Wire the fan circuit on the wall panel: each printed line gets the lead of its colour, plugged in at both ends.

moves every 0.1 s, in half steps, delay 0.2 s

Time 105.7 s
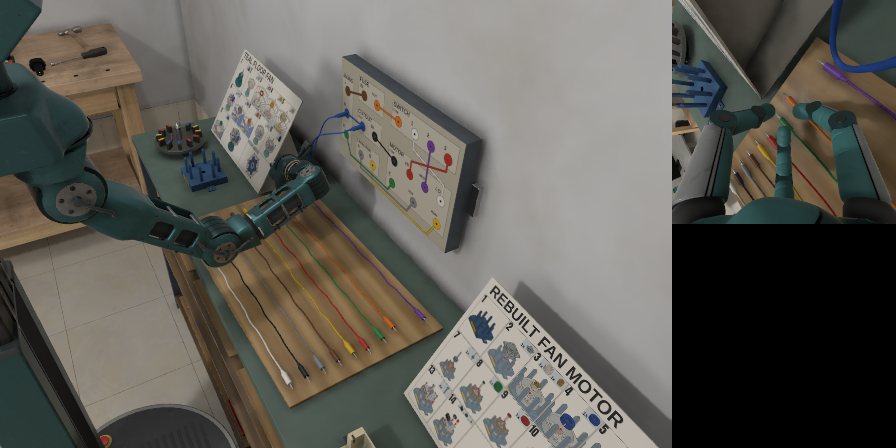C539 R463712547475580554550559437026t500479653i518510652m482510652e435689464

R501498504466504484500
R503498503465504485500
R503498503465504485500
R501498504467502485500
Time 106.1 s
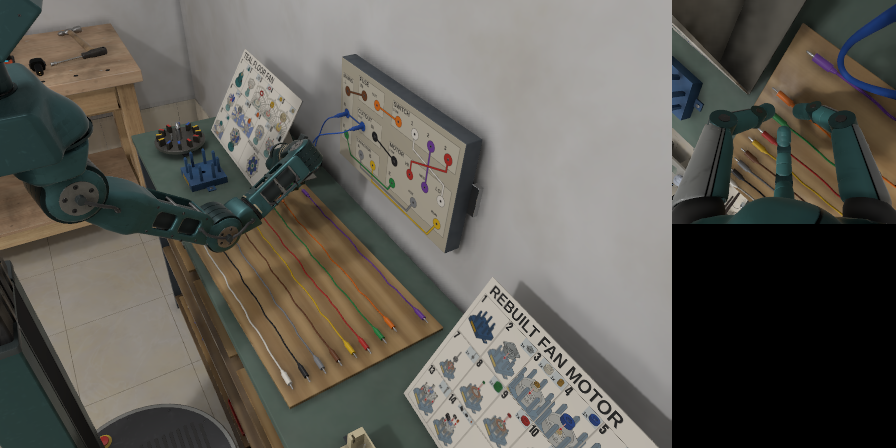C539 R463712547485593533554535423026t500479653i518510652m482510652e435685470

R501500504471502487500
R501498504474502487500
R501498502481502489500
R498500501487502493500
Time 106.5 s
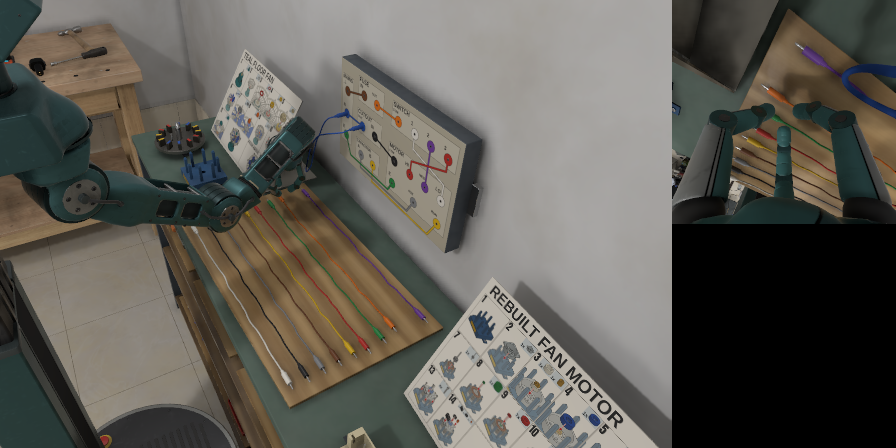C539 R464712547494599510554512417026t500479653i518511652m482510652e435678479

R500500500
hold
hold
hold
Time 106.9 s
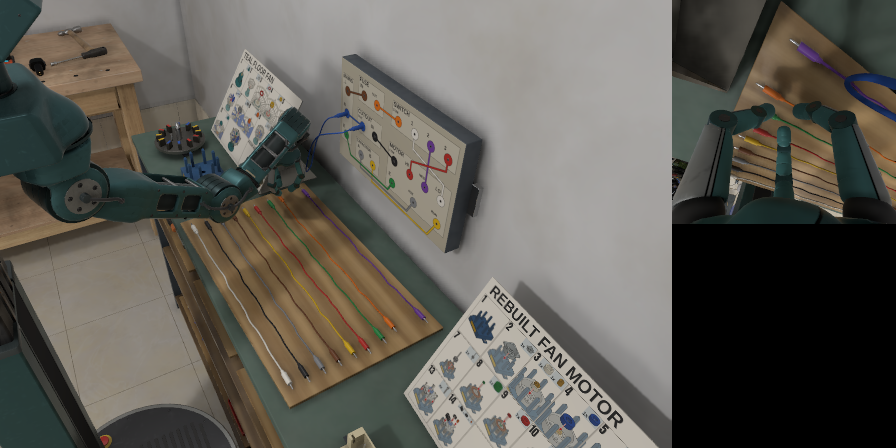C539 R464712547499600502554502416026t500479653i518511652m482510652e434675483

hold
R500488500499504498500
R500476503497508500500
R499472506497514500500
R498476507496520498500
R496480511496526498500
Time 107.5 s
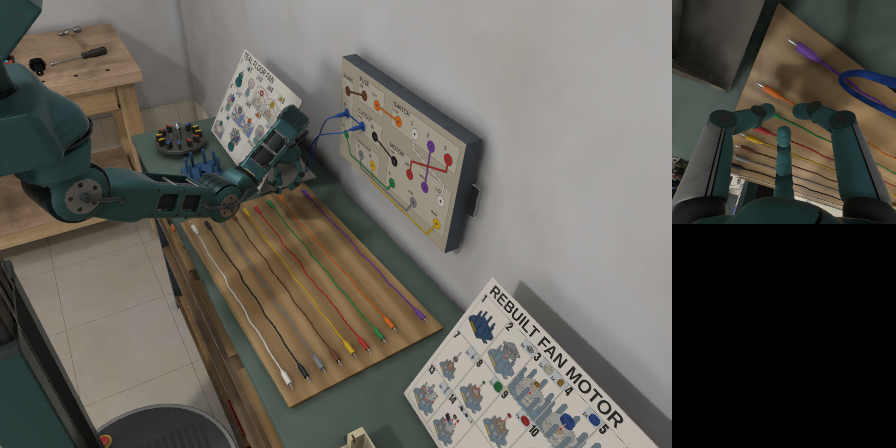C539 R464710547499600501551502414026t500479653i518511652m482510652e434674483

R494484515496532498500
R495494517497534500500
R495504517499534498500
R497512515499532498500
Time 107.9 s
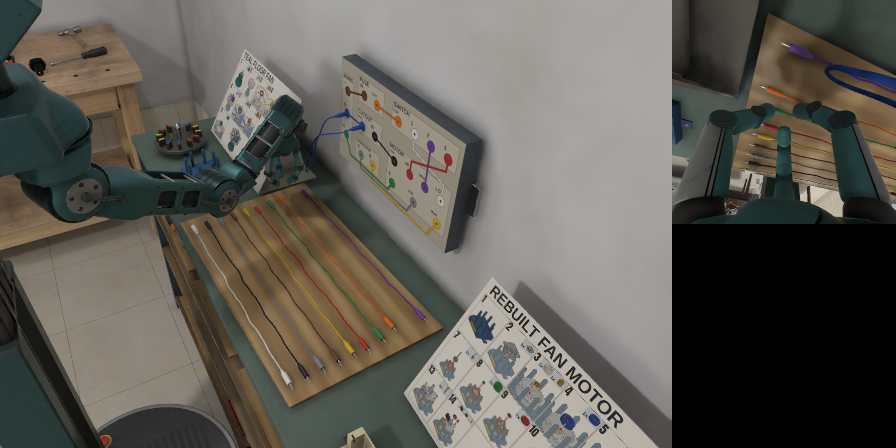C539 R464705549500600498535499406026t500479653i518511652m482510652e433673485

R497518513502530499500
R499522508502528499500
R498526504503524497500
R497526503503516500500
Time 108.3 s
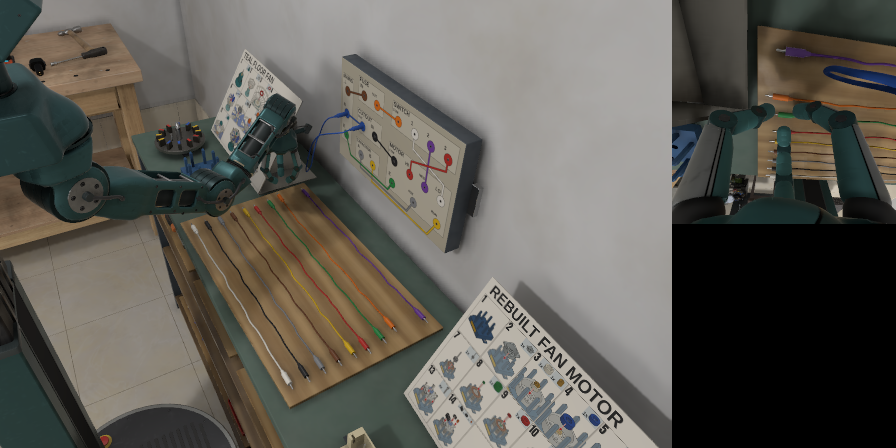C539 R463707552500600498512498401026t500479653i518511652m482510652e430674486

R498526501503510500500
R501516502
R500508500
hold
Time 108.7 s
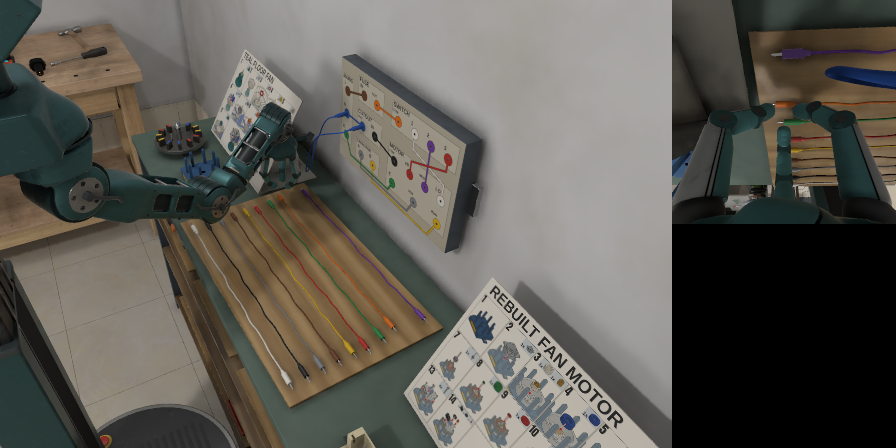C539 R463713553500600500499500400026t500479653i518511652m482510652e428678485

hold
hold
Rt500509500i492496500m503498500
hold
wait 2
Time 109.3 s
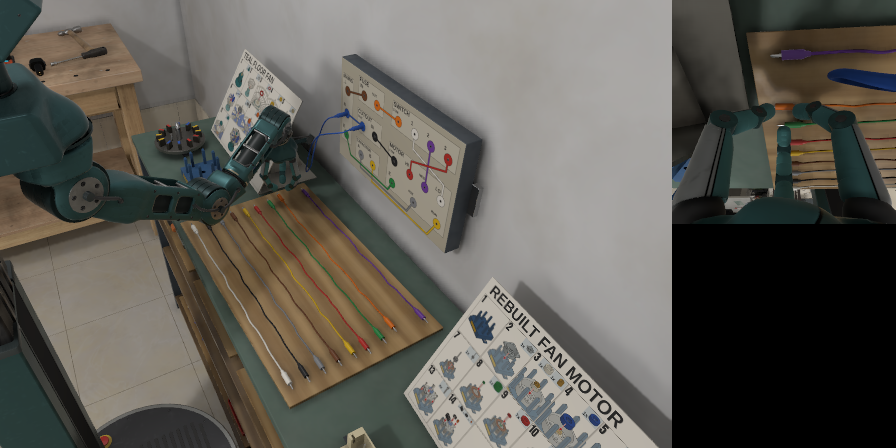C539 R463714553500600500498500400023t500480653i517510652m482510652e427678484

hold
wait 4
R500510500
R500522500
R502528499500498500500
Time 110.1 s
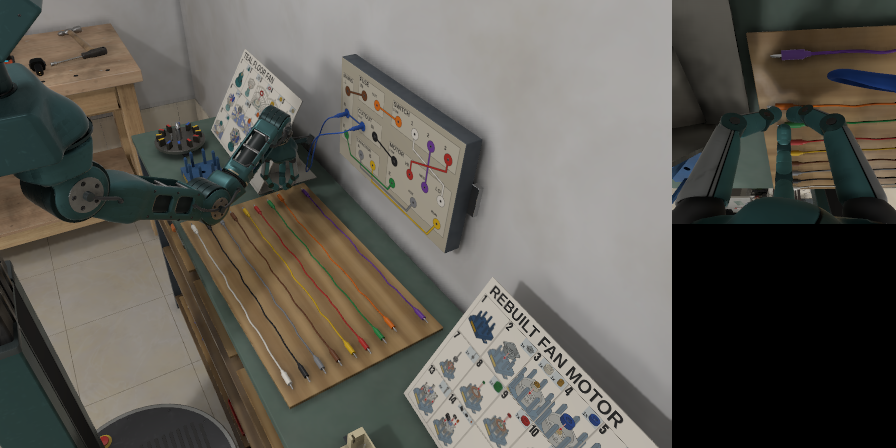C539 R463714553500600500498500400012t500488653i511506652m485509652e427678484

R503526500
R501524502
R500522500
R500518500
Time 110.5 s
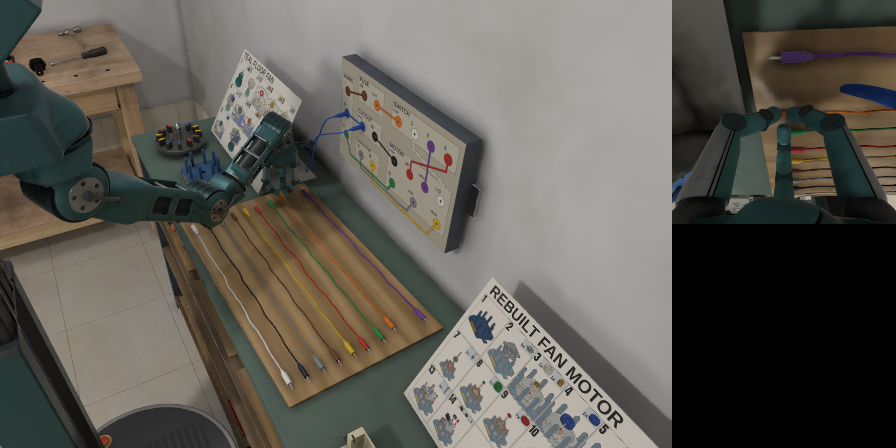C539 R463718553500600500499500400012t500488653i511506652m485509652e427679484

R500514500
hold
hold
hold
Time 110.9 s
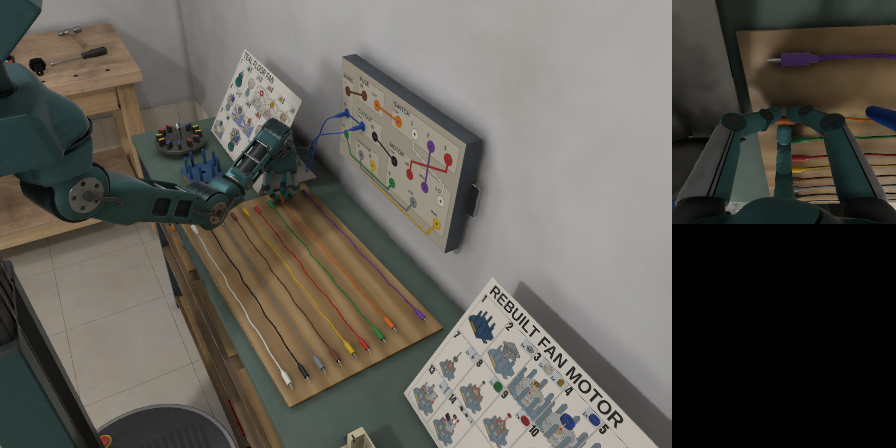C539 R463722553500600500499500400012t500488653i511506652m485509652e427680483

R504502492
R507502484m499500500
R511502481500502500500
R509500482
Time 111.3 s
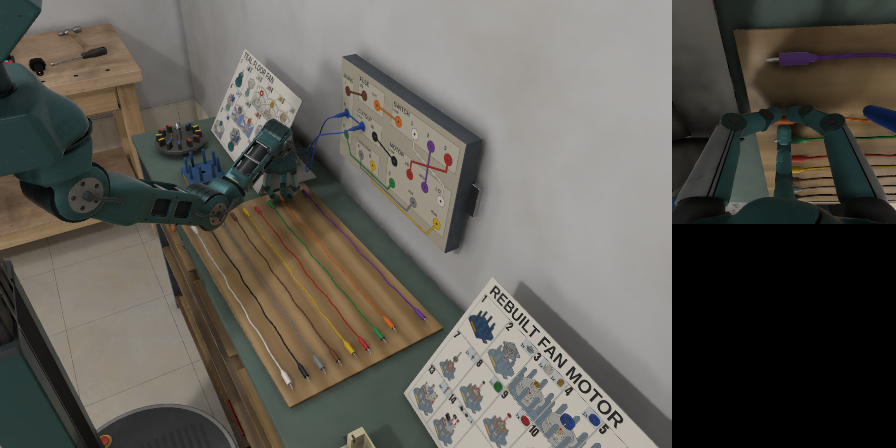C539 R463723552500600500499500400012t500488653i511506652m485509652e427681483

R506500488
Rm501500500
hold
hold
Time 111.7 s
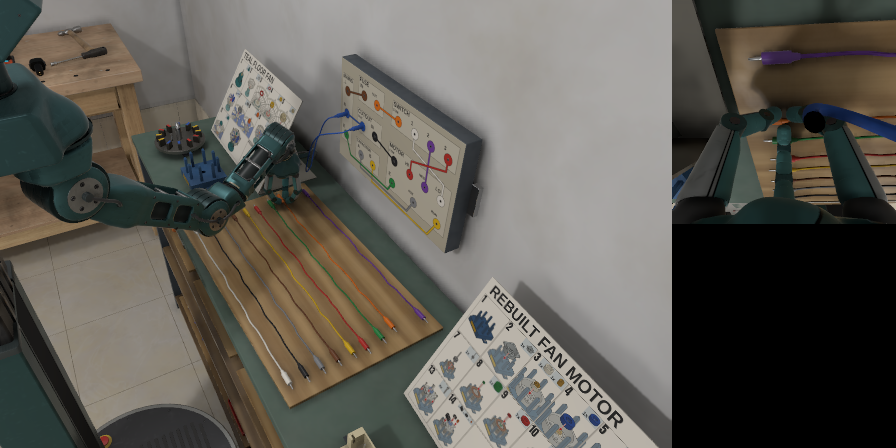C539 R465723549500600500498500400012t500488653i511506652m484509652e427683480

R500490500
R500482500
R500472500
R500468500
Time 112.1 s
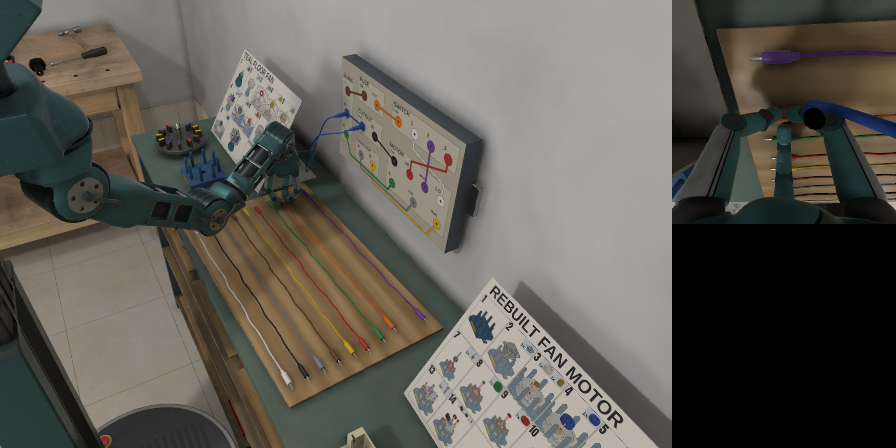C539 R465722549500600500498500400012t500488653i511506652m485509652e427683481

R500478500
R500492500
hold
hold
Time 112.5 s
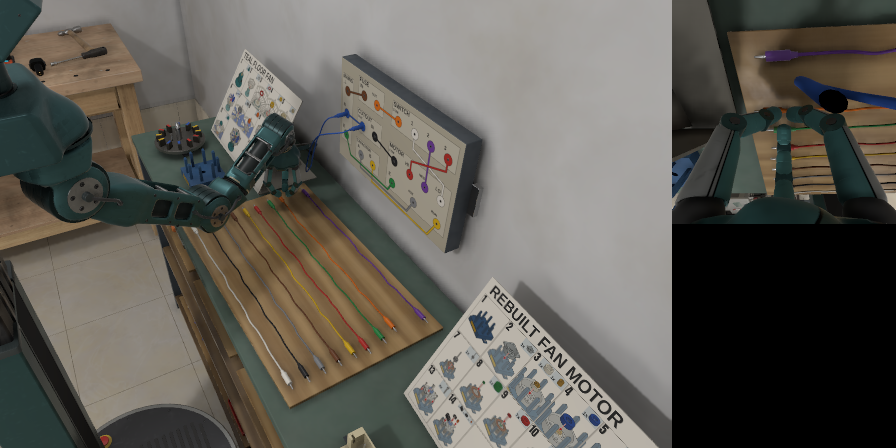C539 R465717549500600500498500400012t500488653i511506652m485509652e428681482

R500492500500496500500
R500484500500490500500
R499482498497482500500
R500484497497476500500
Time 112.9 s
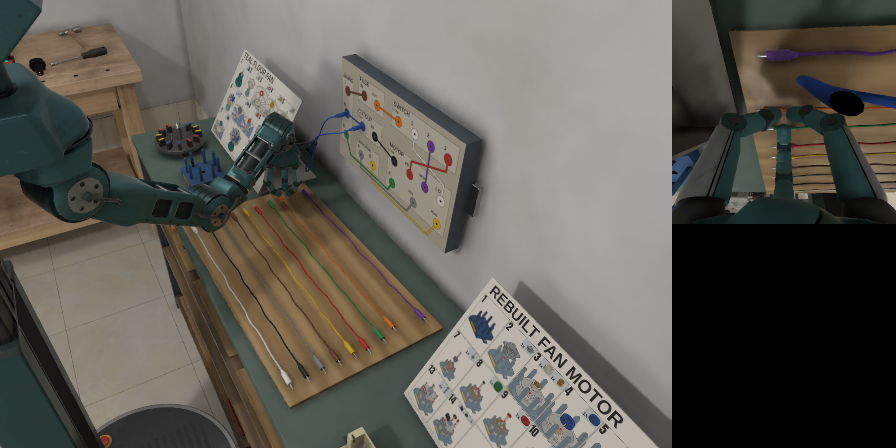C539 R465716550500600500500500400012t500488653i511506652m485509652e428681482

R500486497498470501500
R500488497500468503500
R501488494501466502500
R502488493503466500500
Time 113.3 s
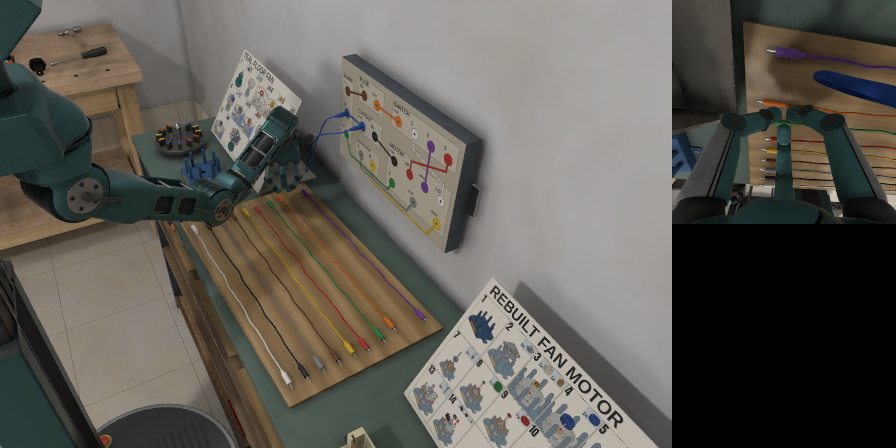C539 R465712549500600499519499402012t500488653i511506652m485509652e430678483

R501488492503470500500
R500492490503474500500
R500500490503480500500
R501506492501488502500
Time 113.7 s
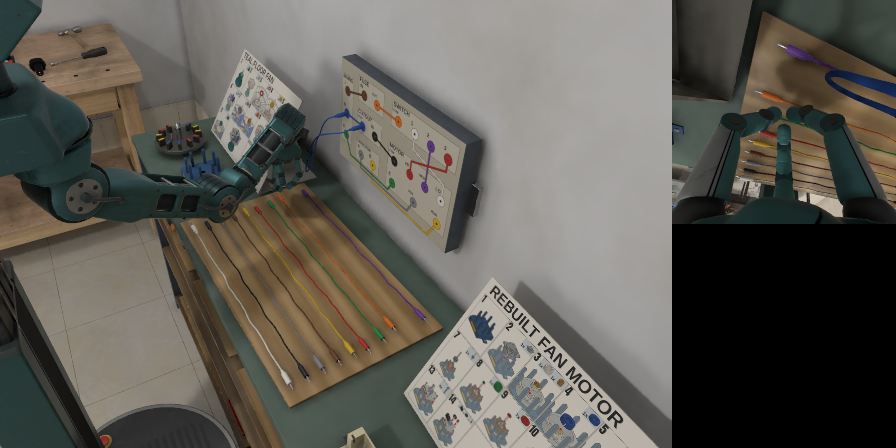C539 R465710548500600500541500409012t500488653i511506652m485509652e433675483

R501506494501494502500
R500502497
hold
hold
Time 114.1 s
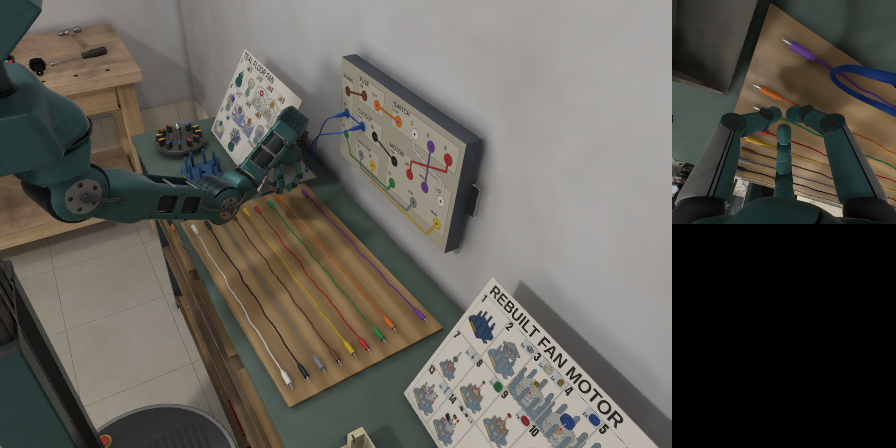C539 R465711546499600502548502412012t500488653i511506652m485509652e434675482

Rt500489500i503502500m502499500
Rt500487499
Rt500486499
Rt500482500
Rt500484501
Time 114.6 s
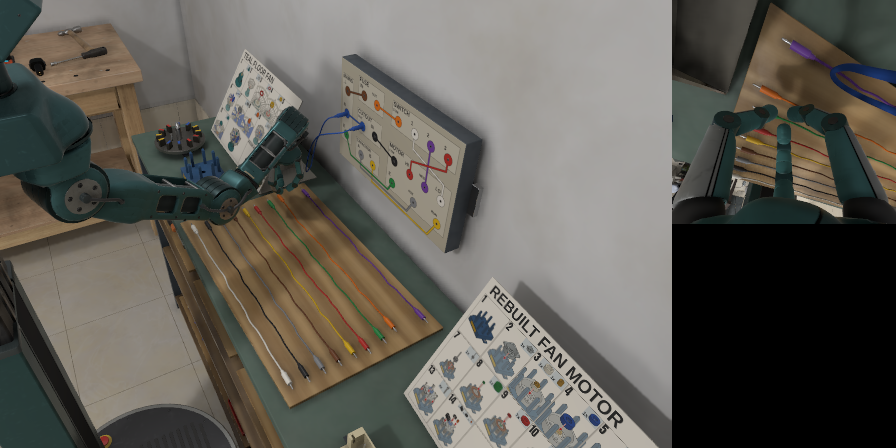C539 R465711546499600502548502412018t500479652i512507652m486508653e434676482

hold
hold
hold
hold
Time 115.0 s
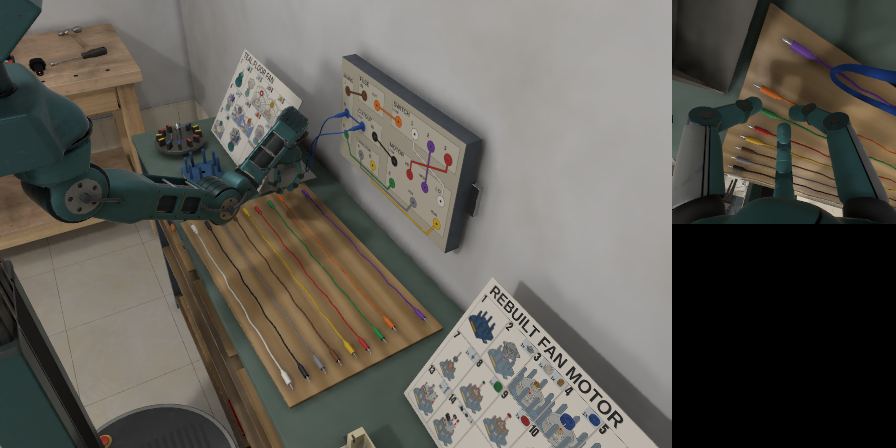C539 R465711546499600502548502412030t500461653i514508652m486508652e434676482

R497510503
R493522508500498497500
R492532512500496497500
R491534515500496497500
R492532512500498497500
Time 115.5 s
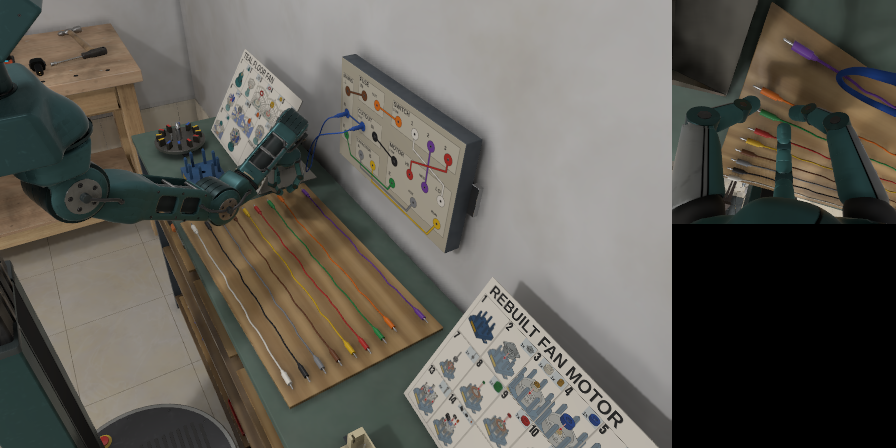C539 R464713547500600502549502413031t500460653i514508652m486508652e433676482

R493528508500498497500
R495524504
R498520501
R500516500
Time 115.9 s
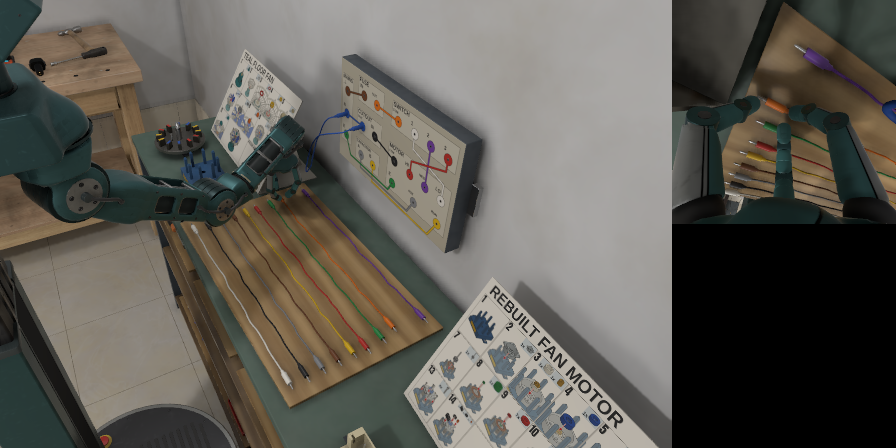C539 R463719549502600502551501414031t500460653i514508652m486508652e431677482

R501512502t500500499
R500508500
hold
R500502500m499500500
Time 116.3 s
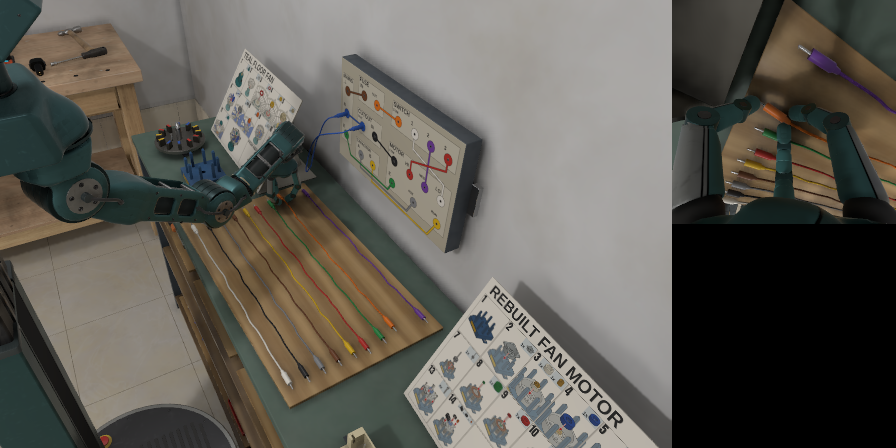C539 R463723550502600502551501414031t500459653i514508652m486508652e431678482

Rt500501500m498501501
Rm497502501
Rt500501501m497502502
Rt500501501
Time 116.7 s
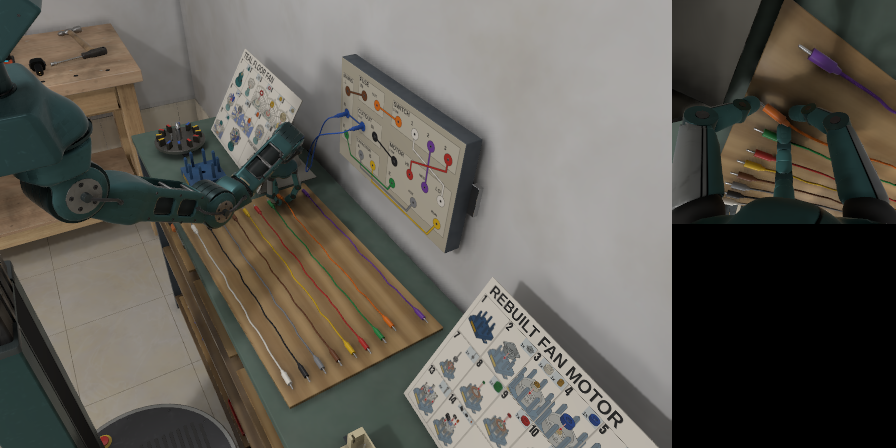C539 R463723550502600502551501414031t500460652i514508652m487508652e431678482

Rt500501501m497502502
Rt500500501m497502502
Rt500499500
Rt500498499
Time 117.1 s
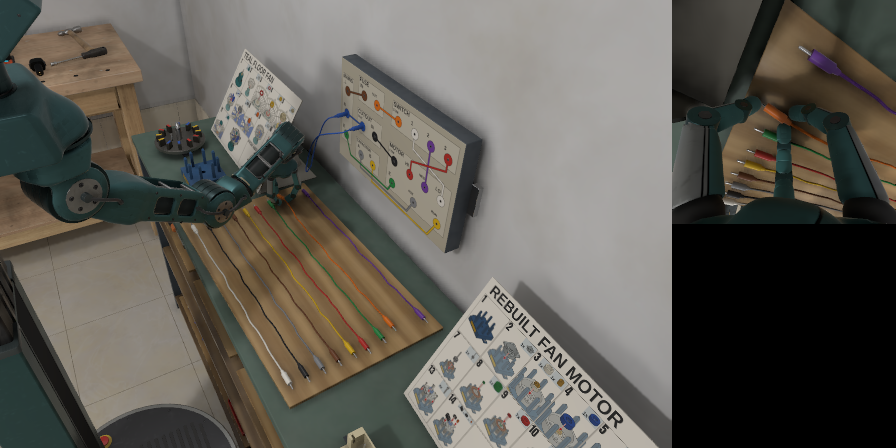C539 R463723550502600502551501414031t500461653i514508652m486508653e431678482

Rt500498499m498501501
Rt500498498
Rt500499499i495497500m506497500
Rt500501500m508495500
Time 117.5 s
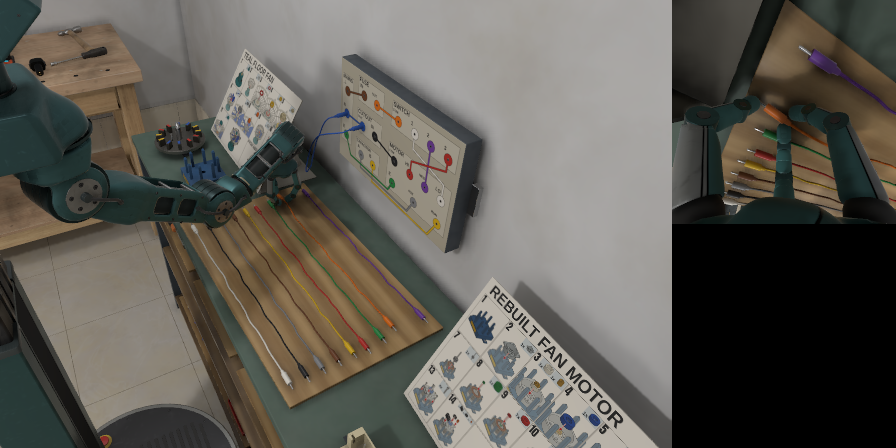C539 R463723550502600502551501414032t500459652i514508652m486508653e431678482

Rt500502501
Rt500501501i498499500
Ri497499500
Ri496498499
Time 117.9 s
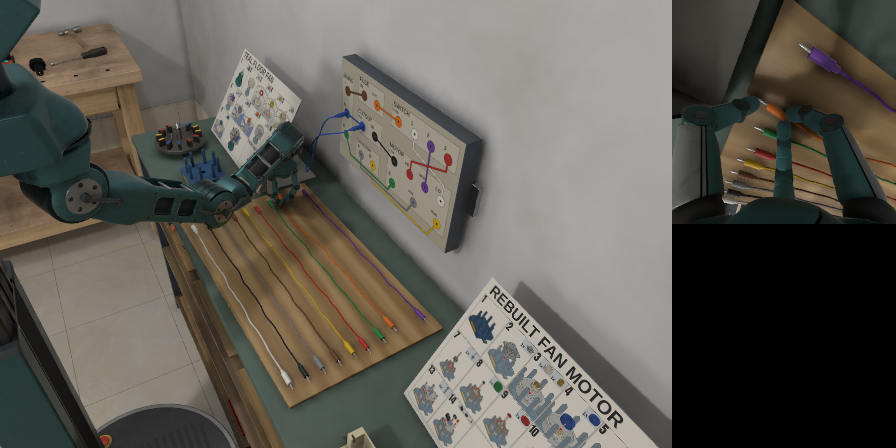C539 R463723549502600502551501414026t500459652i510506653m490506654e431678482

Ri495497498
Ri494497497
hold
Ri494497496
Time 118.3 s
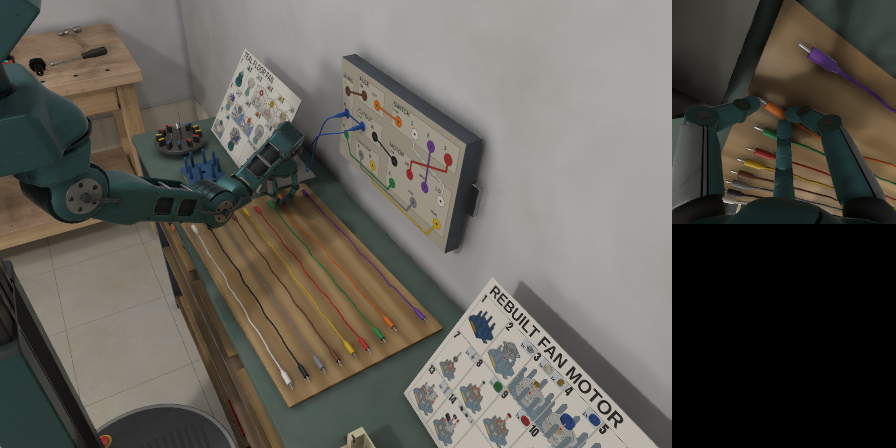C539 R463723549502600502551501414025t500459652i509505653m491505654e431678482

hold
Rt500501500
hold
Rt500502500i496498498
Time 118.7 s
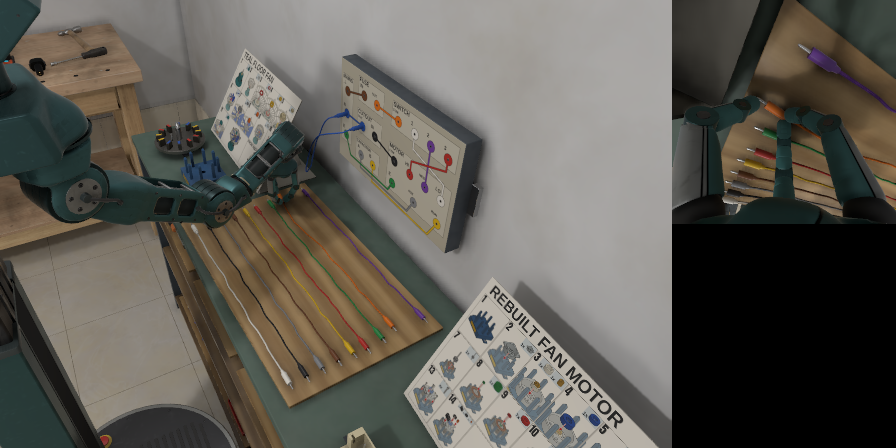C539 R463723550502600502551501414024t500459652i508505652m491505654e431678482

hold
R500506500502500499500
R502504499511500507500
R502500499523500515500
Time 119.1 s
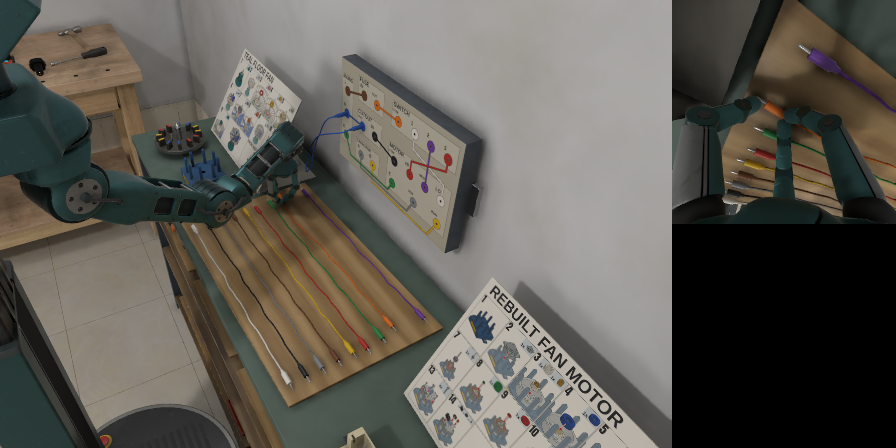C539 R463723550502600502551501414023t500461652i508505652m491505654e431678482

R502500499520500512500t500498500i501501501
R502500499509500505500i503501502
Ri504502503
Rm504498499
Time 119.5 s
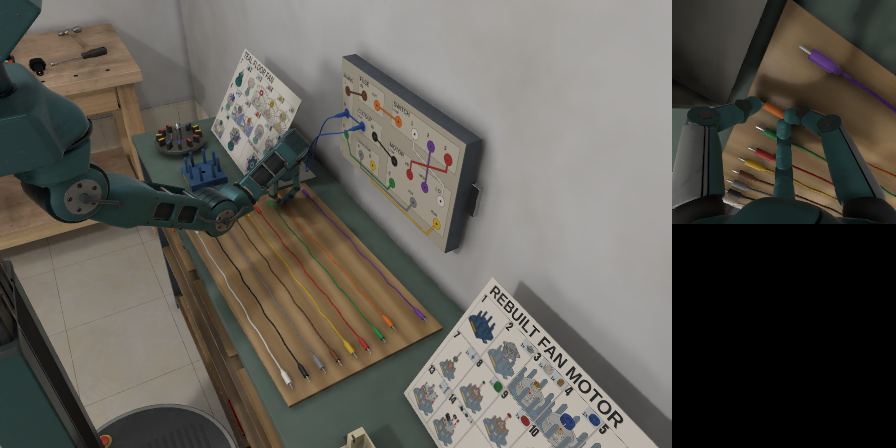C539 R463722550496599513550513415022t500461652i508504652m491505654e432681478

Ri501501501m504497499
R500502500i499499499m504497499
Ri496498498m502499499
R500502500509500505500t500505500
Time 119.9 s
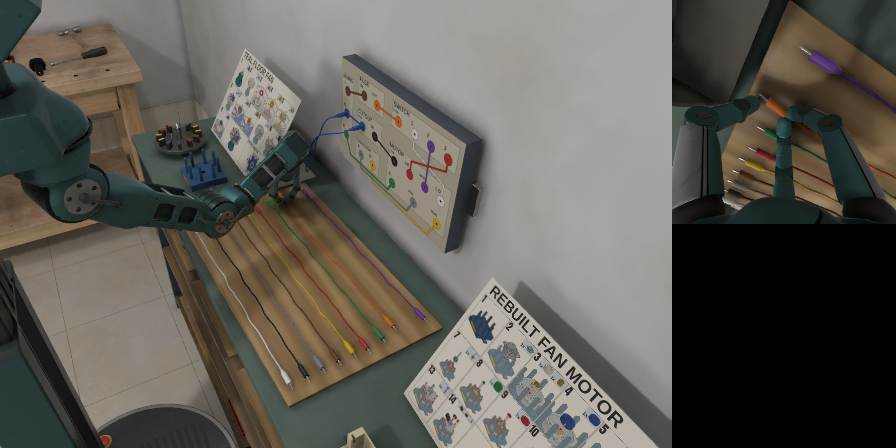C539 R463722550496599514550514415024t500459652i511507654m494504654e432681478

R502500499521500514500
R502498496529500520500t500505500
R500496497533500522500t500505500
R502496499533500522500t500505500
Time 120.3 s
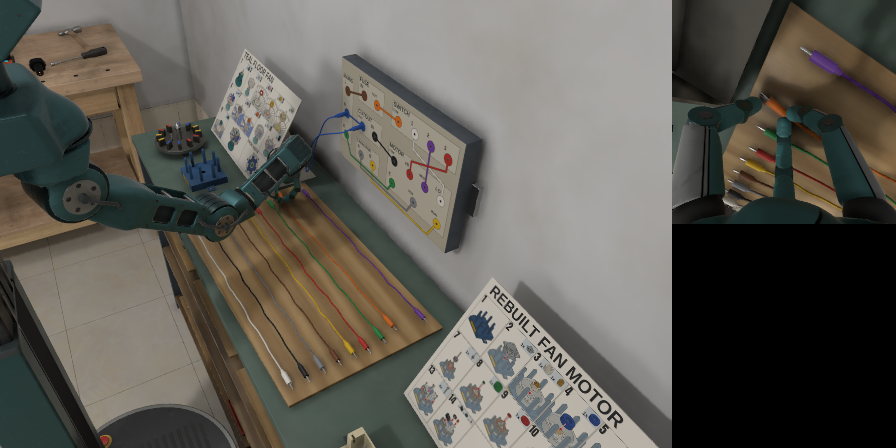C539 R463722550492597521550522416021t500463652i511506654m494503654e432683475

R502498499532500520500t500505500
R502498499532500520500t500505500
R500498497532500520500t500505500
R500498497532500520500t500505500
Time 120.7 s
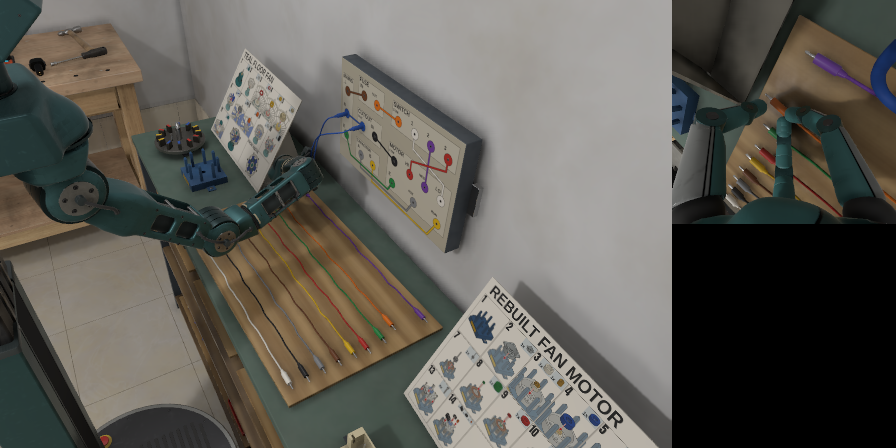C539 R463721550478587543544548425015t500469652i509505653m495503653e434687468

R502500499534500519500t500505500
R502502499532500520500t500505500
R502502499532500520500t500505500
R502498499525500515500t500505500
